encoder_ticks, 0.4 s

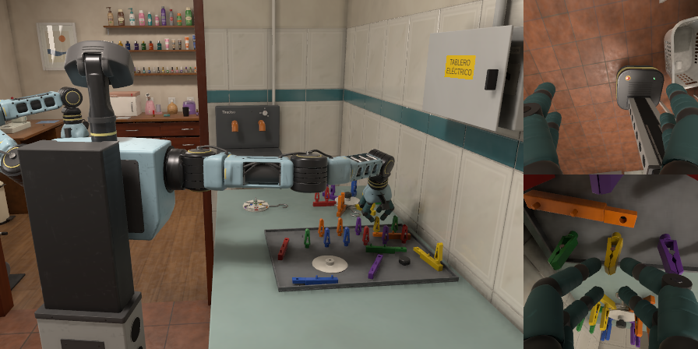R joints 85 96 -92 58 -73 62 38, 381 -743 71, 42 -9 -90, -14 98 -16, 18, tips 19 -17 131, 19 17 131, -19 16 131, -19 -16 131. L joints 138 65 -118 113 114 -98 134, 406 282 226, 0 0 -100, 0 -100 0, 112, tips 19 66 131, 19 -66 131, -19 -66 131, -19 66 131. Torso joints 700. Base. Camera -920 -494 582, 95 10 -28, 10 -100 -1
3018,3144,1002,2705,1216,2757,2477,18,19,-17,131,19,17,131,-19,16,131,-19,-16,131,3620,2789,706,3329,3343,932,3576,112,19,66,131,19,-66,131,-19,-66,131,-19,66,131,700,0,0,2048

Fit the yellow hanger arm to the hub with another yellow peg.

3015,3142,998,2705,1220,2750,2476,7,19,-11,131,19,11,131,-19,10,131,-19,-10,131,3620,2789,706,3329,3343,932,3576,112,19,66,131,19,-66,131,-19,-66,131,-19,66,131,700,0,0,2048
